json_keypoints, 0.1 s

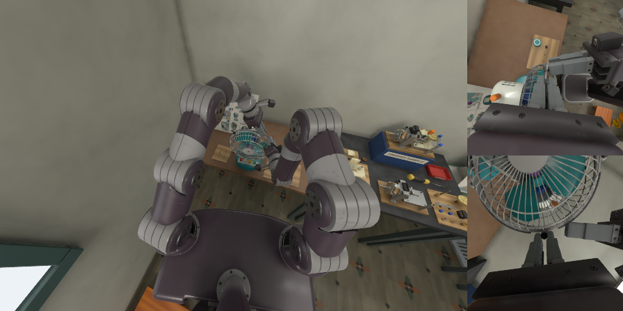R 499 -112 308, 96 13 -24, 8 70 71, 12. L 523 -68 340, -6 -49 -87, -99 15 -2, 8. Base. Camera 9 8 896, 55 7 -83, 12 -99 0
{"right": {"points": [383.6, -127.7, 336.9, 497.9, -123.5, 297.0, 500.5, -100.9, 319.9]}, "left": {"points": [529.3, -8.8, 444.1, 508.5, -66.0, 339.7, 536.6, -70.2, 340.3]}, "base": [0.0, 0.0, 0.000]}

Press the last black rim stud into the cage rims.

{"right": {"points": [393.5, -127.3, 335.7, 508.3, -119.6, 299.9, 510.0, -105.3, 314.3]}, "left": {"points": [528.9, -9.9, 438.3, 509.2, -66.2, 333.6, 529.3, -69.5, 333.6]}, "base": [-0.1, 0.0, 0.000]}
